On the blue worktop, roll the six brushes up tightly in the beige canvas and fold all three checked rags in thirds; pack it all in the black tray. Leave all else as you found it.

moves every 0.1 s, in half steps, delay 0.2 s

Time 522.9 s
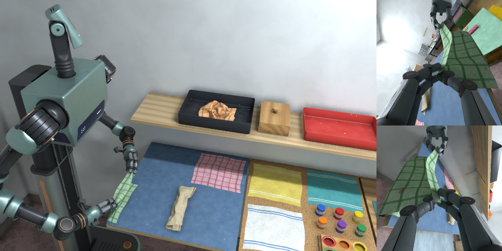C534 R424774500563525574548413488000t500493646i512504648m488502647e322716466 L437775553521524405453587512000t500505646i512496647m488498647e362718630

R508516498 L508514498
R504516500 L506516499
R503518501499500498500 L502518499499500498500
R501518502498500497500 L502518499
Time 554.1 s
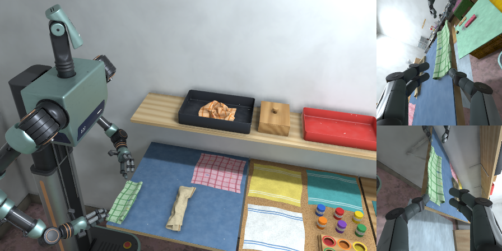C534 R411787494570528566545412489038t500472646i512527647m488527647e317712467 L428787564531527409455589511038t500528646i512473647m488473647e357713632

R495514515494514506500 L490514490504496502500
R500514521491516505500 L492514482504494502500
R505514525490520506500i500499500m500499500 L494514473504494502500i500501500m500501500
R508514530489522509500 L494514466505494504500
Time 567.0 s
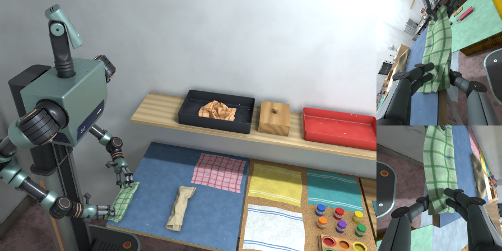C534 R417796505570562537570431483023t500480646i512519647m488521646e317710500 L428796551533548419434573517023t500520646i512481647m488478647e351716613

R510500497504502523500 L511500498507500524500
R508500498
Lm500503500
Rm500497501 Lm500504500
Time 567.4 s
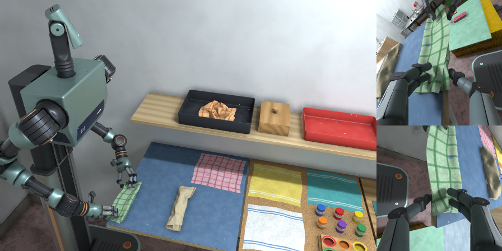C534 R418796505559571539580444480033t500475646i512523647m488527646e319712500 L429796550524556421422560519032t500525646i512477647m488474646e353718613

hold
R502502499499500498500t500499500i500501500 L501502502501500497500t500501500i500499500
R497502502496500486500 L497502502496500486500
R490500503494500473500t500498500i500502500m500498500 L491500501494500473500t500502500i500498500
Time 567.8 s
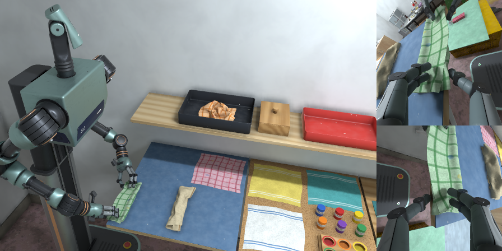C534 R418796505560571538580443481033t500475646i512524647m488527647e319712500 L429796550525556421423561519033t500525646i512477647m488474646e353718613

R488498503493500472500m500498500 L488498503493500472500i500498500m500503500
R485496502495500475500t500498500i500502500m500500499 L484496505493500476500t500502500i500498500m500500501
R485494502495500480500m500501500 L486494504495500480500m500498501
R485492502495500484500i500502500m500503500 L486492504495500484500i500498500m500496500
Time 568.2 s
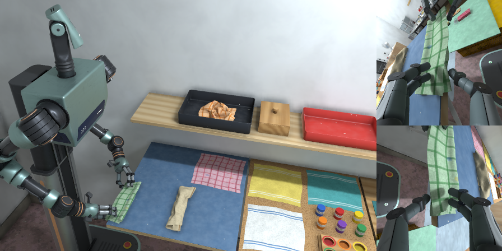C534 R416795505572560536568428483035t500473646i512526647m488525647e316709500 L427796551534546418436575516034t500527646i512475647m488476646e350715614

R485490502498498485500t500499500 L484490505495502487500t500501500
R483488503500498488500t500499500 L482488506496502489500t500501500i500498500
R481486504499498491500 L482486506496504493500t500501500
R484486505501496495500 L484486505498504497500m500499500
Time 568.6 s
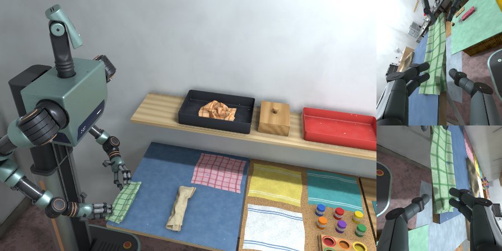C534 R412793506578552535560421485038t500472646i512527647m488527647e314706499 L423793552538540417444582513038t500528646i512473647m488473647e348713615

R492490502501498497500 L492490502
hold
hold
R502500499
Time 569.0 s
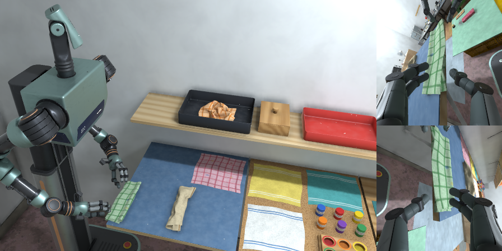C534 R410791507579550536558419486039t500471646i512528647m488527647e312704499 L421791553537538416446583514039t500529646i512472647m488472647e347711616

hold
R500498500 L502498499
R502492499e500492500 L502492499e500492500
R502480499e502480499 L502480499e502480499
R502468499e502468499 L502468499e502468499
R503456501e500458500 L502456499e500458500
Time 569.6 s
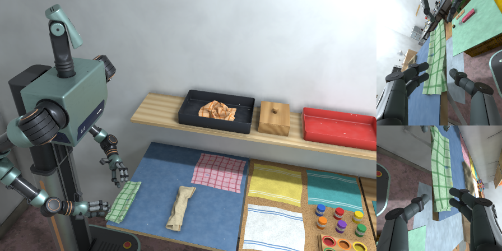C534 R410790507579550536558419486039t500471646i512528647m488527647e312701498 L421790553537538416446583514039t500529646i512472647m488472647e347709616

R503446501e497452502 L500446500e497452502
R502450499e496454500 L500450500e497454502
R500456500e499458498 L502456499e500458500
R500460500e499460498 L502460499e502460499
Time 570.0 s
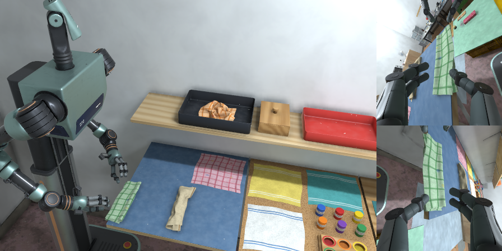C534 R410780507579550536558419486039t500471646i512528647m488527647e311692499 L421780553537538416446583514039t500529646i512472647m488472647e346699616

R502460499e500460500 L502458499e500460500
R502458499e499460498 L502458499e500460500
R502458499e500460500 L502460499e500460500
R502460499e500460500 L502460499e502462499
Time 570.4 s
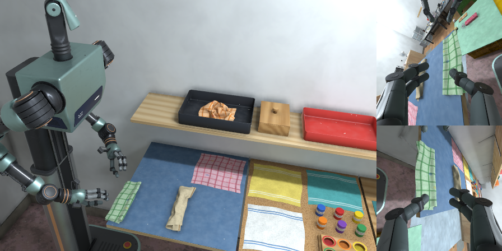C534 R410770507579550536558419486039t500471646i512528647m488527647e311682499 L421771553537538416446583514039t500529646i512472647m488472647e346690616

R502462499e502462499 L502460499e503462501
R503460501e502462499 L502460499e503462501
R503460501e502460499 L502460499e503462501
R502460499e502460499 L502460499e502460499
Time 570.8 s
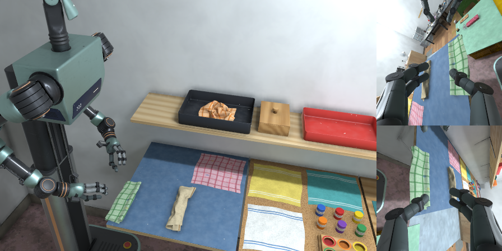C534 R410762506579550536558419486039t500471646i512528647m488527647e311674499 L421762553537538416446583514039t500529646i512472647m488472647e346681616

R502462499e501460497 L503462501e502462499
R502468499e503466498 L502468499e506466499
R500480500e503476498 L502480499e505476497
L502492499
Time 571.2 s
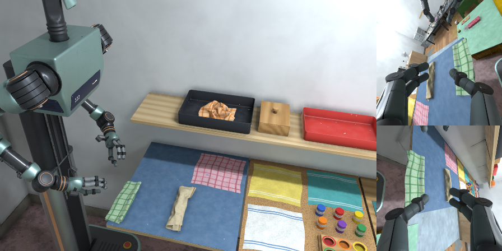C534 R410753507579550536558419486039t500471646i512528647m488527647e312665499 L421753553537538416446583514039t500529646i512472647m488472647e347673616

hold
hold
hold
L507480496498498492500t500502500i500499500m500499500
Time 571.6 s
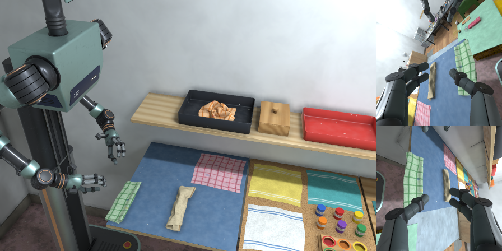C534 R410752507579550536558419486039t500471646i512528647m488527647e312664498 L421752553537538416446583514039t500529646i512472647m488472647e347672616

L514460492495498484500t500505500i500495500m500495500
L519446489495498480500t500505500
L522436487495496475500
L526426485495496471500
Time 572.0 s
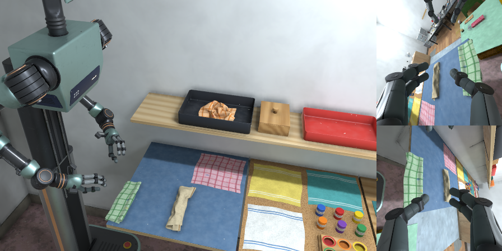C534 R410752507579550536558419486039t500471646i512528647m488527647e312664499 L423746552541534415452587511045t500531646i512470647m488470647e345670615

L529420486494496469500t500504500i500496500m500496500
L531422486494496469500t500506500i500495500m500494500
L539420487493496472500t500505500i500495500m500495500
L542422489494496478500
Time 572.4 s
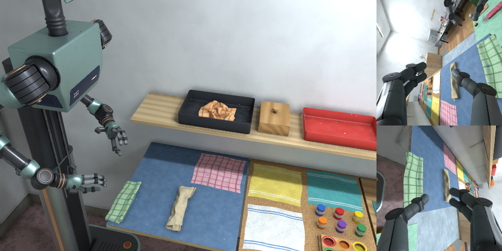C534 R410752507579550536558419486039t500471646i512528647m488527647e312664499 L428730549549520415472596507052t500535646i512466647m488466647e341666613

L548422491494496482500
L552424493495496484500
L555426496496496486500
L565434497498494489500
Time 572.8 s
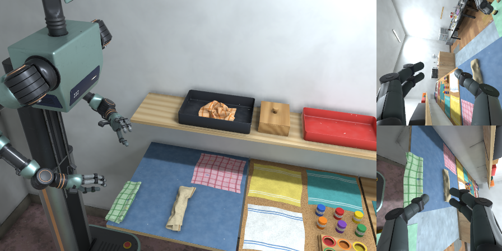C534 R410752507579550536558419486039t500471646i512528647m488527647e312664499 L438713547554509416488599502059t500539646i512462647m488462646e341666612

R503498501 L575448498499490494500
L582466501503488501500
L589476502504486507500
L593482504503484510500
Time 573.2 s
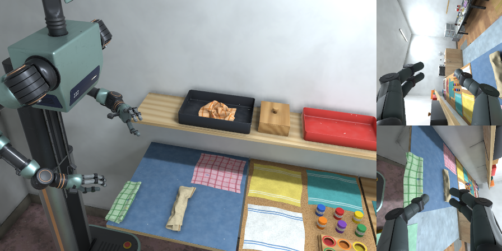C534 R410752507579550536558419486039t500471646i512528647m488527647e312664499 L452700546559504419494600501060t500539646i512462647m488462646e347673612

L591486505503484510500
L591486505506484510500
R502500499 L591486505506484510500
L588488504504482511500
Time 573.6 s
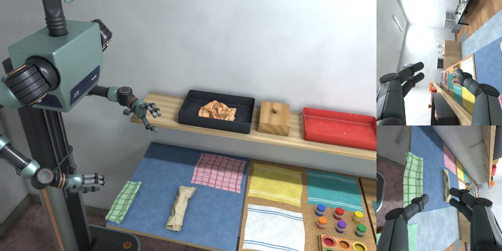C534 R410752507579550536558419486039t500471646i512528647m488527647e312664499 L472696547567511426488599503060t500539646i512462647m488462646e359684611

L589488506504482511500
L587484510507484512500
L579480517509484516500
L567476528511482519500
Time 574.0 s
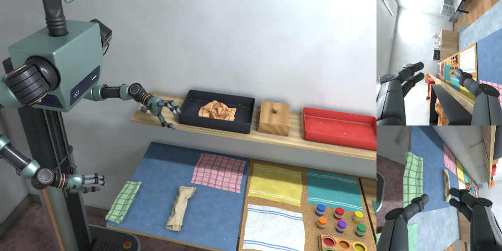C534 R410752507579550536558420486039t500471646i512528647m488527647e312664499 L492693549574519436480598505060t500539646i512462647m488462646e375694607

L555472535514480524500
L546472540515480526500
L545472541514482524500
L543472542514482524500
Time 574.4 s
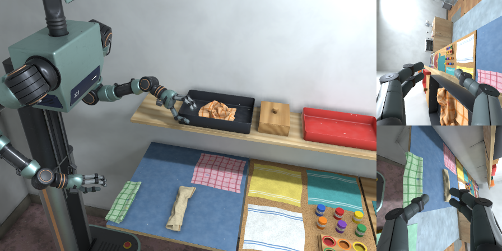C534 R410752507579550536558420486039t500471646i512528647m488527647e312664499 L506688555577536448464593510060t500539646i512462647m488462646e394698610

L543472542515482526500
L545474546515484526500
L545478550515484526500
L542482557517486525500
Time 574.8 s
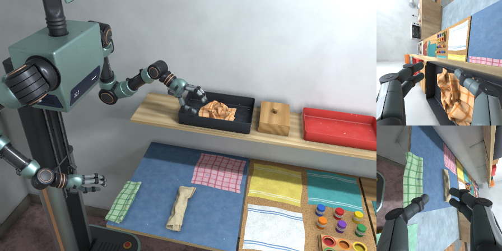C534 R410752507579550536558420486039t500471646i512528647m488527647e312664499 L515683565575555463446583514060t500539646i512462647m488462646e417697615

L539486559516488523500
L534490554515490521500
L528490548513492518500
L522492538510494513500
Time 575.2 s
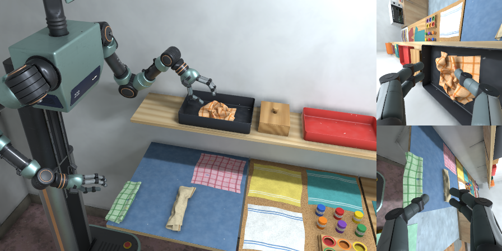C534 R410752507579550536558420486039t500471646i512528647m488527647e312664499 L524680577566571477431570517060t500539646i512462647m488462646e436690622

L515494526508496509500
L507496512
hold
hold
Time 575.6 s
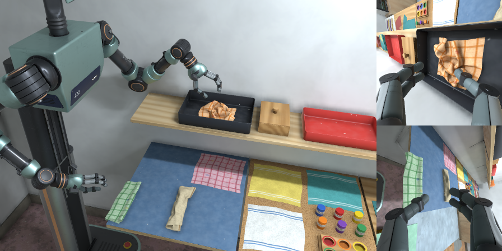C534 R410752507579550536558420486039t500471646i512528647m488527647e312664499 L529679585560579484424562518060t500539646i512462647m488462646e442685624

L497498499
L501498497501500502500t500497500i500503500m500503500
L509508488502500508500t500495500
L521518476504500514500t500497500
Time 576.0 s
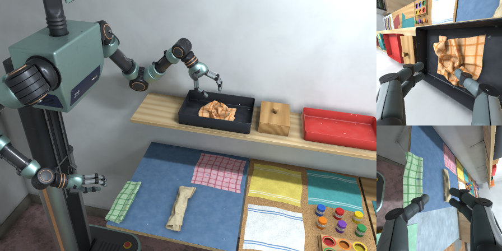C534 R410752507579550536558420486039t500471646i512528647m488527647e312664499 L529679586559579485423561519059t500539646i512462647m488463646e443686623

L532526463507500519500t500494499i500505499m500504499
L538532457507500524500t500499500i500501500m500501500
L540538454507500528500t500496500i500503500m500503500
L539542456508500530500t500501500i500501500m500501500
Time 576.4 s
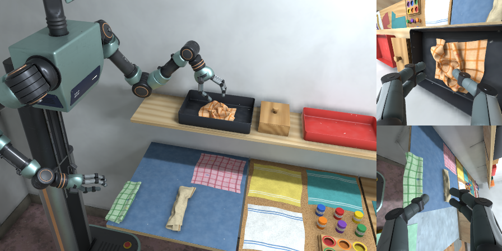C534 R410752507579550536558420486039t500471646i512528647m488527647e312664499 L535685579548587488415549521050t500533645i512467646m488466646e450686605

L536542463507500528500i500501500m500501500
L533542469506500527500
L528538477507500524500
L522532482507500519500
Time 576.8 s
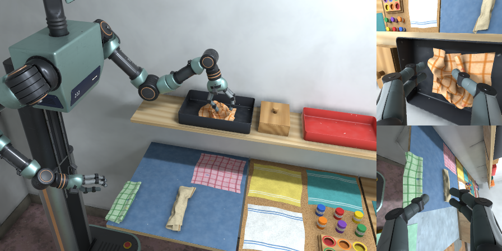C534 R410752506579550536558420486039t500471646i512528647m488527647e312664499 L543695570527596492407528523049t500534645i512467647m488467646e460678591

L515524487505498516500
L510518490503498512500
L504508495
L500502500
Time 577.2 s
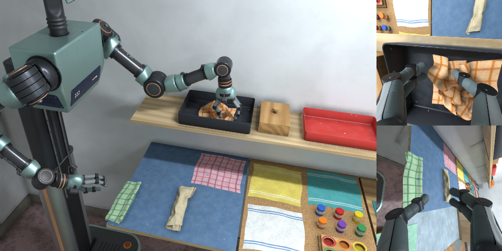C534 R410752506579550536558420486039t500471646i512528647m488527647e312664499 L547701567514599496404514523050t500534645i512467647m488467646e466671586

hold
hold
hold
hold
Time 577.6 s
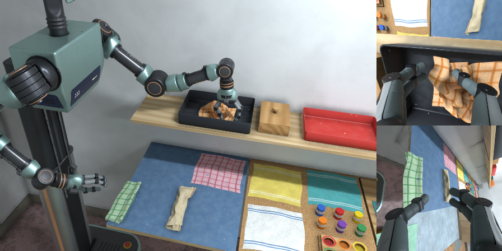C534 R410752507579550536558420486039t500471646i512528647m488527647e312664499 L548702567514599496404514523050t500534645i512467647m488467646e467671585

L496496500
hold
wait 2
L497510499502502503500t500501500i500499500m500499500
L499522498501502506500
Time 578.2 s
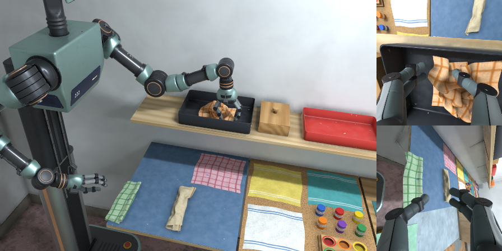C534 R410752507579550536558420486039t500471646i512528647m488527647e312664499 L547702567514599496404514523050t500534645i512467647m488467646e466671585

L501524497501500506500
L499522498501500506500
L499522498502500508500
L500518500502500508500
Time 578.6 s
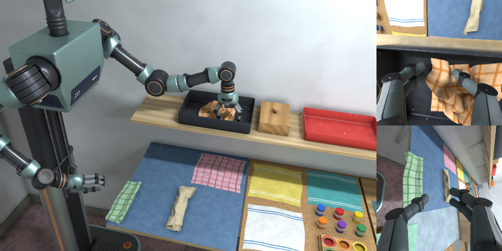C534 R410752507579550536558420486039t500471646i512528647m488527647e312664499 L548707567509600497403509524051t500535645i512467646m488467646e467670585

L498510501
hold
hold
Lt500500501
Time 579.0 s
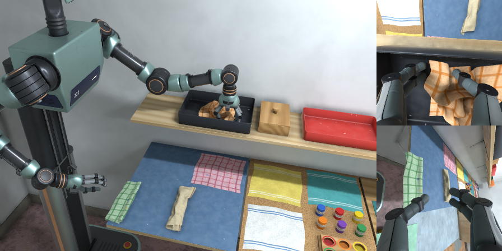C534 R410752506579550536558420486039t500471646i512528647m488527647e312664499 L548709567505600499403505524050t500534645i512467646m488467646e469667584

hold
Lt500499500i500502500m500501500
Lt500493499i500506499m500505499
L498508501t500498500i500502500m500502500
Lt500492499i500505499m500506499
L498506501t500501501i500500501m500500501
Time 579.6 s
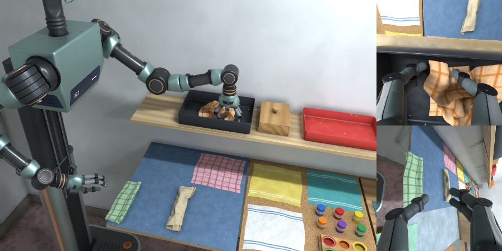C534 R410752507579550536558420486039t500471646i512528647m488527647e312664499 L547709567505600499403505524044t500531644i512470646m488469646e469667584

Lt500495500i500505500m500504500
L497506502t500489498i500509498m500509499
Lt500485496i500513497m500512497
L496506500t500486496i500512497m500512497
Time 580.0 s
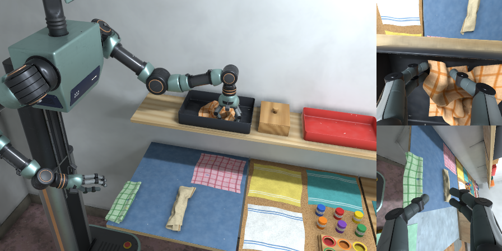C534 R410752506579550536558420486039t500471646i512528647m488527647e312664499 L547709567505600499403505524035t500526644i512474646m488473646e469668584

L496504500t500490498i500509498m500509498
L494502501t500493499i500507499m500507499
L492500502t500495500i500506500m500506500
L492500502t500496500i500506500m500506500
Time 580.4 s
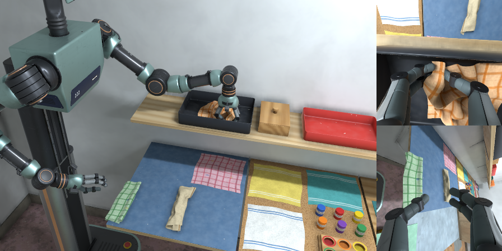C534 R410752507579550536558420486039t500471646i512528647m488527647e312664499 L547710567505600498403505524008t500511640i512487643m488486643e468669584

L494500501t500496500i500505500m500505500
L494500501t500495499i500505499m500505499
L492500502t500495499i500505499m500505499
L492502502t500495499i500506499m500505499
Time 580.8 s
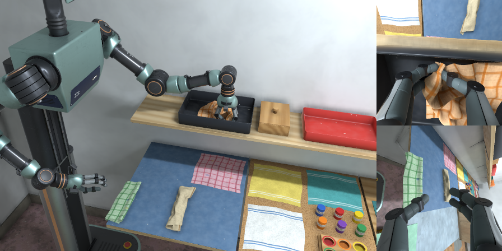C534 R410752507579550536558420486039t500471646i512528647m488527647e312664499 L546710567506600498403506524000t500507640i512491643m488490643e467670585

L492502502t500495499m500505499
L492502502t500494498m500506498
L492502502t500493498i500507498m500507498
L492502502
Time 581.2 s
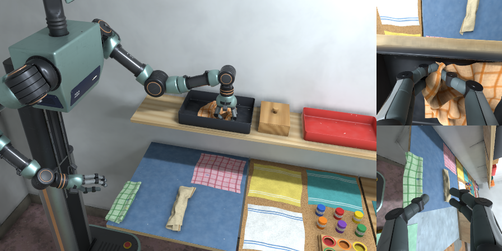C534 R410752506579550536558420486039t500471646i512528647m488527647e312664499 L545710567506600498403506524000t500507641i512491644m488491644e466671585

Li500508498
L497504502t500493497m500508497
Lt500492497i500509497
hold
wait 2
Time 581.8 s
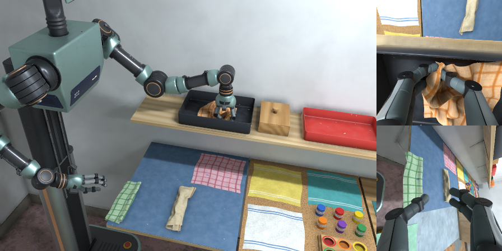C534 R410752506579550536558420486039t500471646i512528647m488527647e312664499 L544710567506600498403506524000t500506642i512491645m488491645e466672585

R507494496502496499500t500497500i500503500m500503500 L495488503499500494500m500509497
R516490491503492498500 L491470505497500488500i500510497
R522488487504492495500 L491456505497500483500t500492496
R524486486506490494500 L492452502496500481500t500491496
R529484483508488493500 L490452503494500482500i500510496m500509497
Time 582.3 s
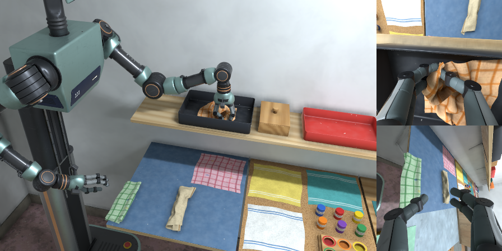C534 R414750505578548541557419487044t500469646i512530647m488530647e313667494 L544705568514599496404514524000t500506642i512493645m488492645e463675586

R533484481508488493500 L492454502494500482500
R537482481508486493500 L492456502496500481500t500490496
R541480479508486493500 L492458502496500481500m500509496
R543478478508486493500 L491462501494500482500
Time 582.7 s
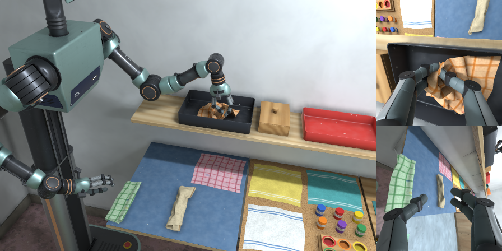C534 R421747501575541551554417487045t500469646i512530647m488530647e316673483 L542695569527596493407528523000t500506643i512493646m488493646e460679589

R541478479508484491500 L489464497493500483500t500490495i500511495
R540480481508484491500 L486466496493502483500
R538482482509486492500t500497500i500503500m500503500 L488468495493502483500
R536484486510488497500 L488472495493502483500
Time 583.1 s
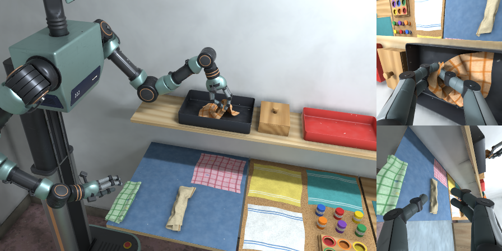C534 R430742497571533562551415488045t500469646i512530647m488530647e323679472 L541687568540591488412541522000t500506643i512493646m488493646e456682591

R531488489512492500500 L489472493492502482500
R528490493512498505500 L486472492492504482500
R523492496514502508500 L487472494493504483500t500490495
R520494498515504510500 L487472494493502483500
